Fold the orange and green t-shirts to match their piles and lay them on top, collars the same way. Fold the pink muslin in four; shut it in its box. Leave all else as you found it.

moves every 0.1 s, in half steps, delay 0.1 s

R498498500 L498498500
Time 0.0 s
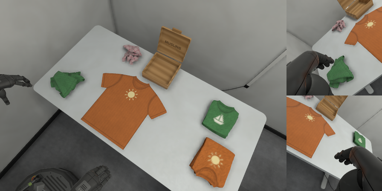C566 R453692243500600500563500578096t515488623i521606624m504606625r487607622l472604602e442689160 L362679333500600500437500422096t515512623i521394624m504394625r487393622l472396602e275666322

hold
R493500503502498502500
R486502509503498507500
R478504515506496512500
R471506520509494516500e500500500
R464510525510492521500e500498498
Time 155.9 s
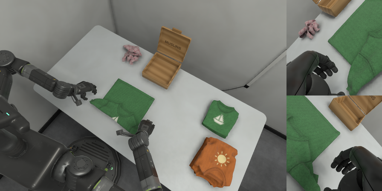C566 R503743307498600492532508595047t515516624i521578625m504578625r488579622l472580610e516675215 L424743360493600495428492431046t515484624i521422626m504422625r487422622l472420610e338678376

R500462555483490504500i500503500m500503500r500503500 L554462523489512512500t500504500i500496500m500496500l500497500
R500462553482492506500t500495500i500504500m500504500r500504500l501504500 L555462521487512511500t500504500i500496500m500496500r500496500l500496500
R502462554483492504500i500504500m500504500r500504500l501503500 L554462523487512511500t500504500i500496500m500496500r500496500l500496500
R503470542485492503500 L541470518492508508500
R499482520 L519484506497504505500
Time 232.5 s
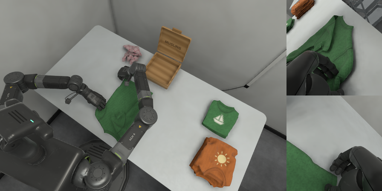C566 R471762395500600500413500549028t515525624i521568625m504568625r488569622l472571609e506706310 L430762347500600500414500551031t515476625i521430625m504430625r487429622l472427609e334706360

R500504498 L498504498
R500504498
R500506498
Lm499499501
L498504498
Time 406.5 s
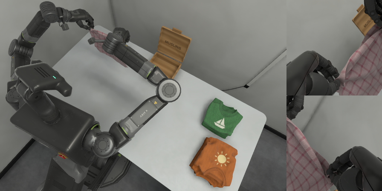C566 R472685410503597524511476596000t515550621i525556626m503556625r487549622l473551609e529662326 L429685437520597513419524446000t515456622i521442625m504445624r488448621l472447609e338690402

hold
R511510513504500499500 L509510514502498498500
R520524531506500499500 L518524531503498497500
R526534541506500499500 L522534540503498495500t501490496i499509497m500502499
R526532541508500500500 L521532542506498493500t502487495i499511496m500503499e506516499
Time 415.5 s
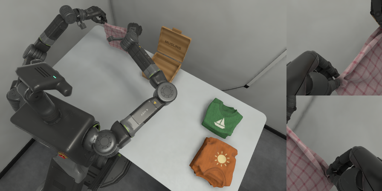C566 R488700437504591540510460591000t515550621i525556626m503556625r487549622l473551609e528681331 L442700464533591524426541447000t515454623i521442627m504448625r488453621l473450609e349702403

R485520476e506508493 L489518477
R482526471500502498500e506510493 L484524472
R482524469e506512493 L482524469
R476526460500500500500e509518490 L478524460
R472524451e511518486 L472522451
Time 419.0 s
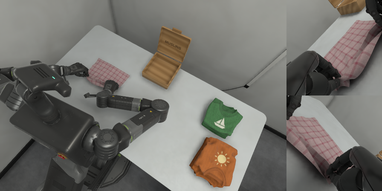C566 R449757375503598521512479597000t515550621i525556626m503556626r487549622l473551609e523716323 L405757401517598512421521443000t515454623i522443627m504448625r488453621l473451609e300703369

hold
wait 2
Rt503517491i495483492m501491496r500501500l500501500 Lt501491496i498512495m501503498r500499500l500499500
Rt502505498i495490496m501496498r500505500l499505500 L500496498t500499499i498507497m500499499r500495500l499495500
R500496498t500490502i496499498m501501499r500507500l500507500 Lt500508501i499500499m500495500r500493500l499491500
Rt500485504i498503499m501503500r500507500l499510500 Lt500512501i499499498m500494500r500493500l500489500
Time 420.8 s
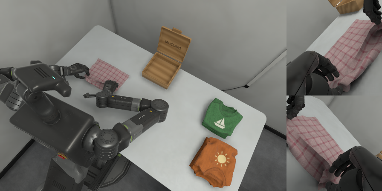C566 R449757375503598520512479597022t515528624i521565625m504566625r487566621l473568609e523716324 L405756401516598512420520443022t515471624i521434625m504435625r488434621l473432609e300703369

R500496498t500496500i500504500m500504500r500504500l500504500 L502496498497498503500t500504500m500496500r500496500l500496500
R503492497t500496500i500504500m500504500r500504500l500504500 L500492500497498505500t500504500i500496500m500496500r500496500l500496500
R505484495498500502500r500502500 L497484503497496505500i500498500
R510480494496502501500t500497500i500502500m500502500r500502500l500502500 L495480505497496505500t500503500i500498500m500498500r500498500l500498500
R510478494494504501500 L493478505494496507500l500498500
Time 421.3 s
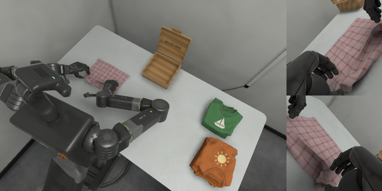C566 R450755374502598519512481597032t515524624i521570625m504571625r487571621l473573609e524715324 L404754402512599509421515440032t515476624i521430625m504430625r488429621l473427609e301704370

R507478495494502501500t500498500i500502500m500502500r500502500l500502500 L493478505494496507500t500502500i500498500m500498500r500498500l500498500
R507476495494502501500 L493478503494498507500
R507482495496502501500 L496482501497498505500
R505490495
hold
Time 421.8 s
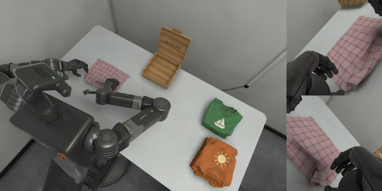C566 R452750373502599514514486598036t515522624i521572625m504573625r487573622l473575609e525713324 L402750403507600505422509438035t515478624i521428625m504428625r488427621l473426609e302702372

hold
hold
R509492516495512503500e495492511 L510492519496490501500
R519484533492524508500i500499500m500499500r500499500e492488517 L522486538492480500500i500501500r500501500
R523480542490530510500 L530482548490474500500
R523482542490528510500t500501500i501500500l500499500 L528484547491474502500l500501500
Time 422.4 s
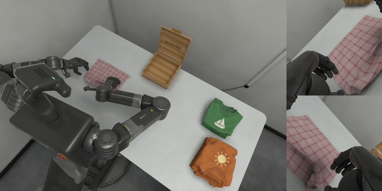C566 R454748378500599510525490596035t515522624i521572625m504572625r487572622l473575609e524711327 L405748408507600502428506431035t515478624i521428625m504428625r488428621l473426609e308709376

R524482540490528510500i500499500 L528482547491474502500m500501500
R521484535490526510500 L526484541491478502500
R514488522495518505500 L517488524494486501500
hold
hold
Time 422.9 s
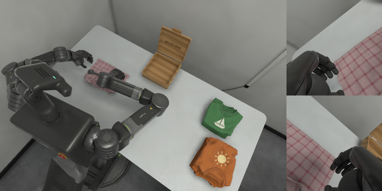C566 R459745386494600503545500589034t515523624i521571625m504572625r487572622l473574609e521710330 L411745418506600495442499419034t515478624i521429625m504429625r488428621l473426609e319716383

hold
hold
R502520498m500499500 L500518498
R502540498500502500500r500499500l500499500 L501540496502500500500
R503550497t501505500i500498500e501520488 L501550494
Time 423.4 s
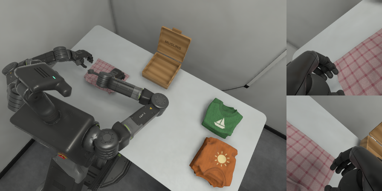C566 R459748386494600503545500589033t515523624i521571625m504571625r487572622l473574609e521713328 L411748417506600496442500419034t515478624i521429625m504429625r488428621l473426609e318717382

R503548497500502502500t500501500i500499500m500499500r500499500l500499500e501518488 L501548496
R505548497500504502500t500504500i500498500m500499500r500499500e499520485 L500546498
R505546497t500498500i501500500e499522487 L501544496
R503528497i500501500 L501528496
Rt500498500i500501500
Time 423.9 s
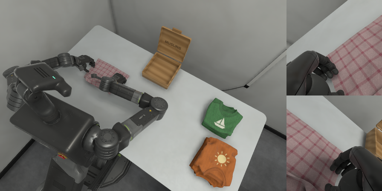C566 R459761386494600503547501588029t515525624i521569625m504570625r487570621l473573609e521717326 L411761417506600496442500419034t515478624i521429625m504429625r488428621l473426609e317721379

R500498498
hold
hold
R500500498 L500500498
R500502498 L500502498
R500504498 L503504497
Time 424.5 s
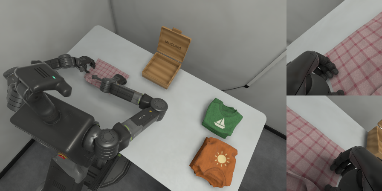C566 R459762386494600503547501588031t515524624i521570625m504570625r487570621l473573609e521717325 L411762417506600496442500419034t515478624i521429625m504429625r488428621l473426609e317721378

R500506498 L503506497
R500506498 L500506498
R498508498 L500506498
R498506498500500500500 Lt500499500
Lm501499501
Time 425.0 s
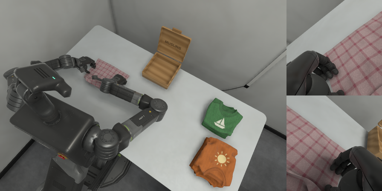C566 R459762386494600504547500588031t515524624i521570625m504569624r487570621l473573609e521718325 L411762417506600497442501419034t515478624i521429625m504430625r488428621l473426609e318721378

Rm500502501 Lm501498501
L499506496
Lt501499501
Rm500502502
L500506498
Rt501502500i500498500m500499501r500498500l500498500 Lt501498500i500502500m499501501r500502500l500502500
Rt501506499i500497499r500495500l500494500 Lt501495499m499500500r500506500l500506500
Rt501513497i500493498m500498499r500495500 Lt501489498i500505499m500502500
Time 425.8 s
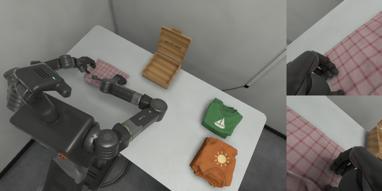C566 R459762386494600504547499588029t515525624i521569625m504568625r487569621l473572609e521718325 L411762417506600497442501419033t515477625i521430625m504429625r488429621l473427609e318721378

Rt501517496i500492498m500497499r500496500l500495500 Lt501486497i500506499m500503500r500505500
R501506496t501515496i500492499m500496500 L498504498t501487497i500506499m500503500l500502500
Rt501513496i500493499m500496500r500498500l500498500 Lt501487496i499508498m500504499r500502500l500502500
Rm500497500r500497500l500497500 L499504496t500493498i499505499m500503500r500502500l500503500
R499506496t500501500m500498501r500496500l500496500 L499506496t500499500i500502500r500503500l500503500
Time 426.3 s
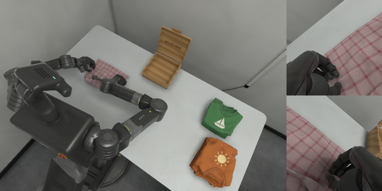C566 R459763386494600504547500588001t516544619i521559623m504562623r487564621l473566609e521718325 L411762417506600497442501419007t516459620i521439624m504434623r488436621l472433609e318721378

Rt500496502i500500501m500500501r500496500 Lt499504502i500499501l500503500
Rt499494503i500501501m500501502l500497500 Lt499506503i500498501m500499502r500502500
Rt499493503i500502501r500498500 L498506498t499506502i500498501r500502500l500502500
Rt499494502r500498500l500498500 Lt500505502m500499502r500502500l500502500
R501508496i500502501 Lt500504501r500502500
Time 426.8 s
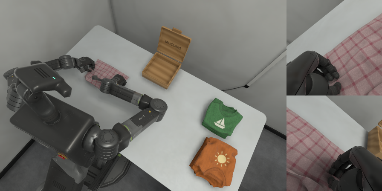C566 R459763386494600504547499588006t516539622i521559624m504561623r487559621l473561609e521718325 L411763417506600497442501419010t515463623i520439624m504437623r488439621l472437609e318721378

Rt500495501i500502501r500501500l500501500 Lt500504501r500500501l500499500
R501506496t499495502m500501502r500503500l500503500 Lt499504502m500500502r500498500l500498500
Rt500498501m500503502r500501500l500501500 Lt500502501m500498501r500501500l500500499
Rt500504499i500499500m500502501r500499500l500499500 Lt500496499i500502500m500499501r500501500l500501500
Rt501510497i500495498m500500501 L499508496t501490497i500506499m500501500r500502500l500502500
Rt501511496m500499500r500498500l500498500 Lt501488496i500507498m500502500
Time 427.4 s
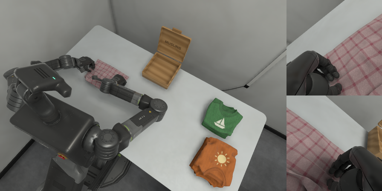C566 R459763386494600504547499588007t516538623i521560625m504561624r487559621l473561609e521718325 L411762417506600497442501419010t515463623i521439625m504437624r488440622l472438609e318721378

Rt502515494i499492497m500497499 Lt502483493i500509496m500504499
Rt502516493i499491497m500497500 Lt502484492i500509496m500504499r500501500l500501500
Rt502520490i499489496m500496499 Lt502481491i499511496m500504500
Rt502520490i500489496 Lt502481491i499512496m500503500r500501500l500501500
R501506496t502521490i500488496m500496499r500499500l500499500 Lt502481490m500503499r500501500l500501500
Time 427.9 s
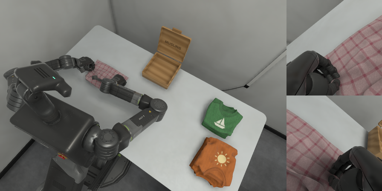C566 R459763386494600504547500588000t516544621i520557624m504558623r487558621l473560609e521718325 L411763417506600497442501419000t516455621i520442624m504442623r488442622l472440609e318722378

R501508496i500487495 L498508498t503480490i500514495m500504499r500502500l500502500
Rm500495499r500498500
Rt502521489i499486495l500498500
R501506496m500494499 L500506498t502479489i499515495m500504499r500501500l500501500
Lr500501500
Rt502522489r500499500 Ll500501500
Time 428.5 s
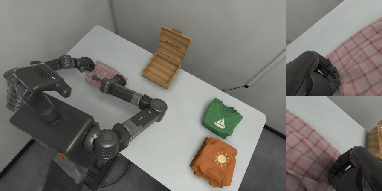C566 R459763386494600504547499588000t517544622i520557624m504557623r487555621l473557609e521718325 L411763417506600497442501419000t516455621i521442624m504444623r488444622l472443609e318721378

Ri500485495 Lt503478489i500515495m500504499r500501500l500501500
Rm501495498r500499500l500499500 Li500516494r500501500
Rt502523488i500485494m501494498r500499500 Lt503477488l500501500
R501508496t502524488i499485494r500499500 Lt502477488m500503499r500502500l501501500
hold
R501506496 Ll500501500
R501502494 L501502496t502477488m501503499
R503496495m500494498l500499500 L501496496497500503500
R503490495498502500500i499484494r500499500 L501490496i497517494
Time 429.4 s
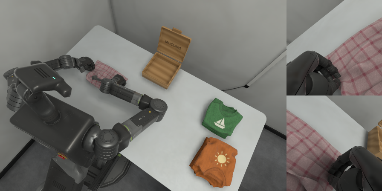C566 R459762386494600503547500588000t517544622i521557625m504557624r487554621l473556609e521718325 L411762417506600496442500419000t517454621i523442625m504446623r488447622l472444609e318721378

R503480497m500494498 L501480496l500501500
R501468496500498500500t502524488i498483493 L499468496500502500500i498518493
R501460496500496500500m501495498r500499500l500499500 L498460498500504502500t503477488r500501500
R500456498500496500500 L500456498500506502500m500504498
R500460500500496500500i499481493 L502458498
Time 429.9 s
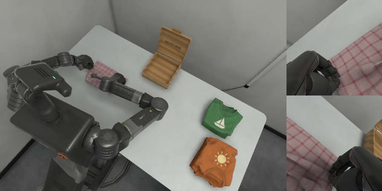C566 R460755386494600503546500589000t517546622i520559626m504554623r487552621l473555609e522715326 L411755417504600495440499420000t517453621i521442626m505446623r488447622l472445609e318719381

R500474498m500495498 L502474498i498519492l500501500
Rt502523488i500481492 L500490498500502500500
Ri501480492r500499500l500499500
Rm501495498
Rm501495498
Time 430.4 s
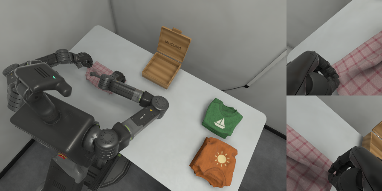C566 R459751386494600503545500589000t518548621i525558626m504552623r487552621l473554609e522714327 L411752417504600495439499421000t515453621i518442625m504446623r488448622l472446609e318718381

Rt501523488r500499500
Rt501522488
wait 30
R500480498500498500500e503484505 L500480498
R501462496e505476507 L499460496502502498500
R501452494500498500500e504474509 L497450495
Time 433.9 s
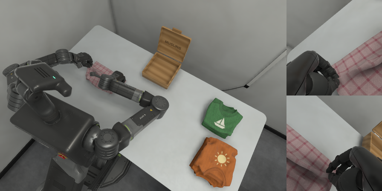C566 R459749386494600503544500590000t518549621i527557626m504553623r487551621l473553609e522711328 L411749417504600495439499421000t515453621i518442625m504446623r488448622l472446609e318716382

R499454494500498500500e504478509 L497454495500502500500
R499452496500496502500 L497454497500502500500
R499452496 L497454495
R501454494500498500500 L497452495500502498500
R499454494 L497452493500504498500
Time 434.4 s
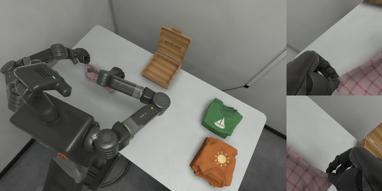C566 R459737385493600502542501591000t518549621i527557626m504553623r487551621l473553609e523706330 L410738416505600496437500422000t515453621i518442625m504446623r488448622l472446609e318712384

R496452489500496500500e506460512 L494452490500504500500
R491450484e507442514 L491452486
R490450481500496500500e508436512 L490450481500502500500
R490452481e506436510 L490450479500504500500
R490450479500496500500e505436507 L490450481500504500500
